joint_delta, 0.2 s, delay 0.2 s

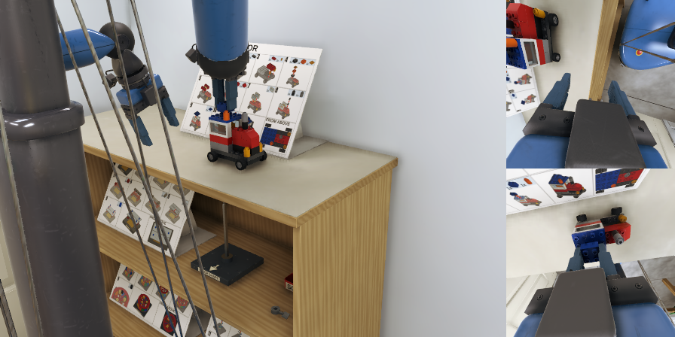R joints -45 28 78 0 -106 44, 449 149 148, 0 -1 -100, 2 -100 1, 30. L joints -15 -43 139 0 -76 -78, 250 170 123, 33 -9 -94, -94 5 -34, 73. Torso joints 760. Base. Camera -445 -737 458, 69 62 -36, 66 -75 -3

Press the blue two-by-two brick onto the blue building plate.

R500497491500514501470 B500500500
